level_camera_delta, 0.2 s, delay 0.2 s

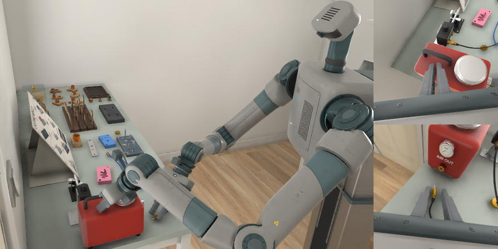R -64 828 1029, -46 71 -53, -75 0 66, 30. L -225 705 900, -52 77 36, 57 0 82, 6. Base. Camera 847, 2 41 91, 100 -6 0

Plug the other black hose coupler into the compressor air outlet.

R503501499485500514500 L500514500499500498502 B500500500
